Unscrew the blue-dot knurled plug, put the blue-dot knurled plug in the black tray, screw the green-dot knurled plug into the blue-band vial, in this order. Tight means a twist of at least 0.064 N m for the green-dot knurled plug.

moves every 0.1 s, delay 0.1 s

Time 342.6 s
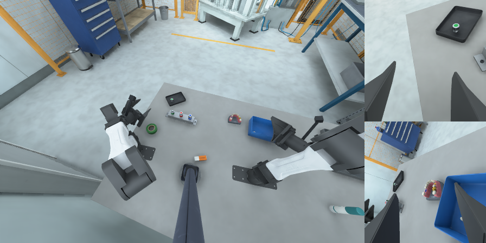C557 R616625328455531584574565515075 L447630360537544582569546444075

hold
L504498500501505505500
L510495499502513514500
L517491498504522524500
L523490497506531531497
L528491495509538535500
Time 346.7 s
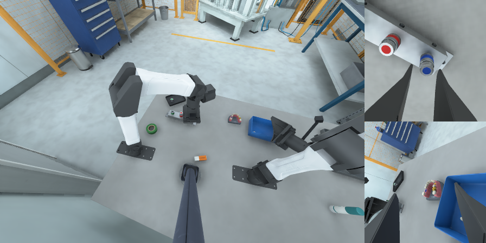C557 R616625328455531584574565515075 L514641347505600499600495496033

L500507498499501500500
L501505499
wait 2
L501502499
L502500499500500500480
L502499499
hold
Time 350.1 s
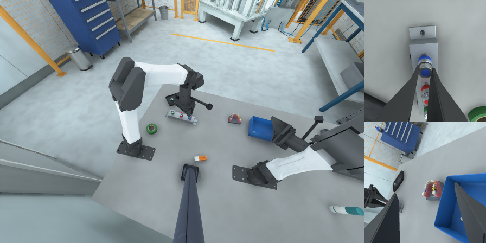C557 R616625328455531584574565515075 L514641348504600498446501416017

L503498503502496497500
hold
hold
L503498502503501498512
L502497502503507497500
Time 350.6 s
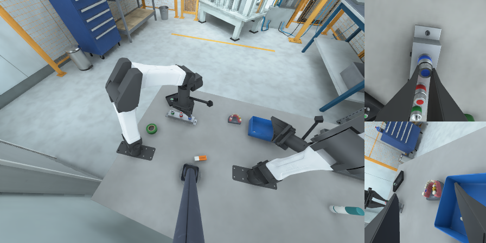C557 R616625328455531584574565515075 L514641348504600498457500410017

L501498502504527497500
L501499501505548498500
L502499504505559499500
L502500505505560500500
L501502504504562501500
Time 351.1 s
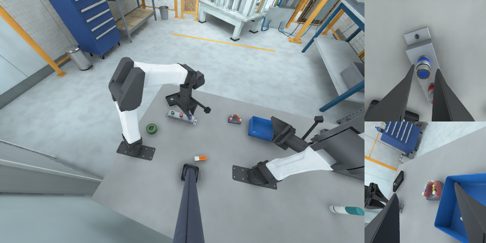C557 R616625328455531584574565515075 L514641347507600501416506447029

L500502503504562501500
L501502501504563502500
L501501499504562502500
L501502499503563502500
L501502499503563502500
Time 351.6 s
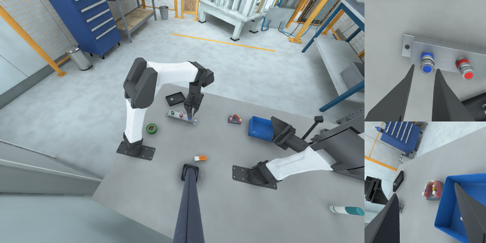C557 R616625328455531584574565515075 L514641348508600501413506549029

L501502499504564501500
L501501499504563501500
L500501498504563501500
L499501497504562501500
L499499497504562500500
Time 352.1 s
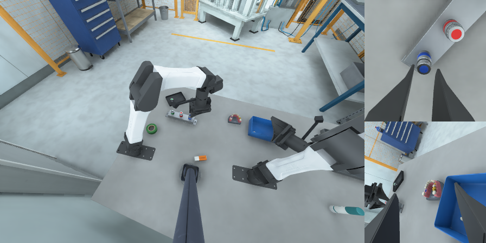C557 R616625328455531584574565515075 L515642349507600500504500600029

L502496498504563498500
L503495499505564497500
L503495499505562497500
L502496498504555498500
L502497498504547498500
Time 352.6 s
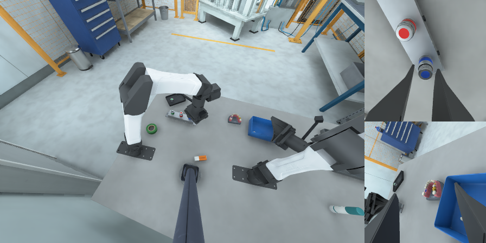C557 R616625328455531584574565515075 L515642348505600499590496544029

L502498499503533498500
L502497499502519498484
L501497500502508498500
hold
L501497501501501498500
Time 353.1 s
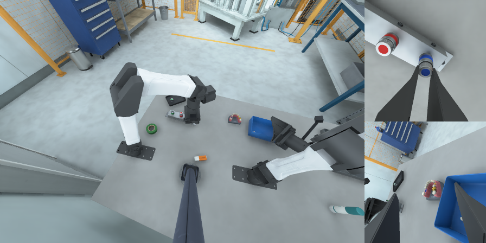C557 R616625328455531584574565515075 L515642347505600499600495496017

L501497501500499499500
L501497502500492499495
L502497502500481499500
L501498503498463499500
L501498503497448500500
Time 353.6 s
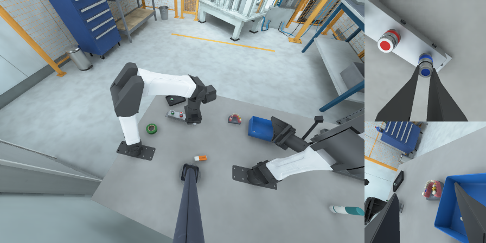C557 R616625328455531584574565515075 L515642347506600499599494513017

L501498503497441501500
L500497503497440501500
L501497502497440500500
L500497501497440501500
L500497501497440501500
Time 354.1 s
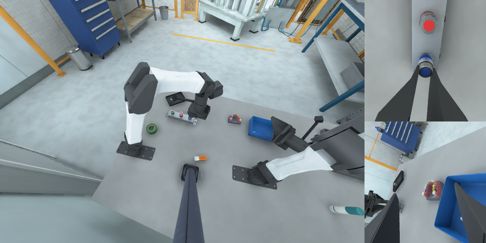C557 R616625328455531584574565515075 L514642348507600499542498591017

L500497501497440500500
L500496500496441500500
L499496499496439500500
L500496499496440500500
L500496499495440500500
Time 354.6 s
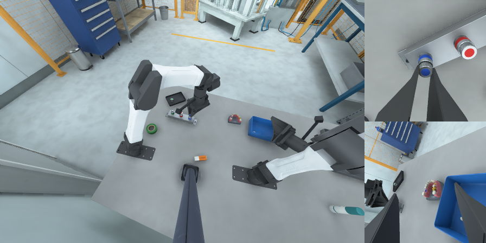C557 R616625328455531584574565515075 L514642349507600501443503582017

L500496498495440500500
L500496498496440499500
L501496497497439498500
L502496497497440498500
L502496498496440498500
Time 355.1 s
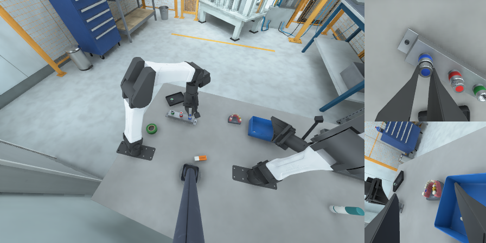C557 R616625328455531584574565515075 L513642348505600501400505492017

L502496498497441498500
L503496498497440497500
L503496498497443497500
L503497499498463497500
L503497500500485498500
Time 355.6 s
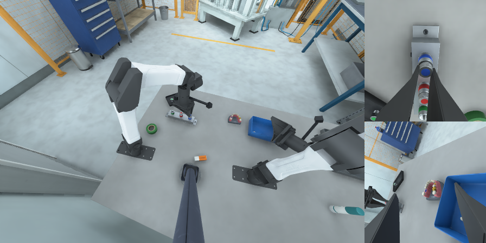C557 R616625328455531584574565515075 L513641348505600500452502412017

hold
hold
L503497500501499498512
hold
hold
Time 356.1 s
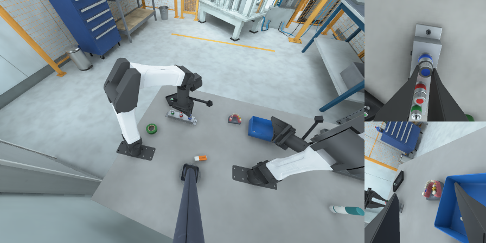C557 R616625328455531584574565515075 L513641348505600500457502410028

hold
L502498500502504498500
L502498502503524498500
L501499502504547499500
L502499505504559499500
L501500505504562500500
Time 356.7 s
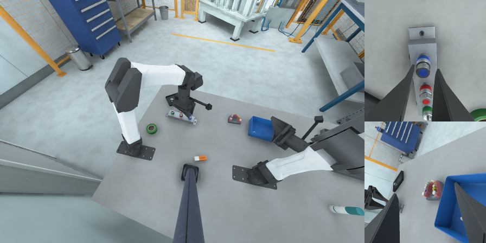C557 R616625328455531584574565515075 L513641347506600501431505428029

L500501504504561501500
L500502502504562501500
L502502500503563502500
L502502498503564502500
L503501498503563501500
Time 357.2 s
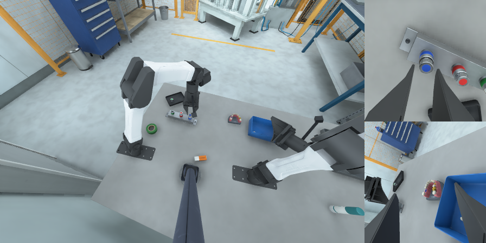C557 R616625328455531584574565515075 L514641349508600501404507527029

L502501499504564501500
L502501498504564501500
L501502497503564502500
L500502497503563502500
L499502497504564502500
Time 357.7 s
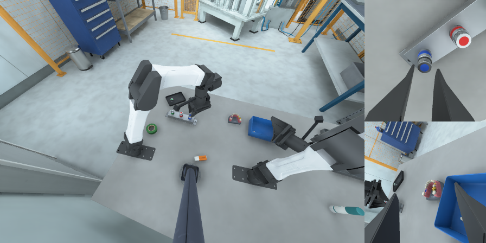C557 R616625328455531584574565515075 L515641349508600501480501598029

L497500496504564501500
L500496498504563499500
L502494499504563497500
L503495499505562497500
L502496498504557498500
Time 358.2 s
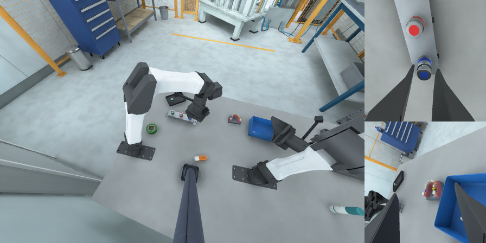C557 R616625328455531584574565515075 L515642348505600498578497563029

L502497498504548498500
L502497498503532498500
L502498498502519498484
L502498500501509498500
hold
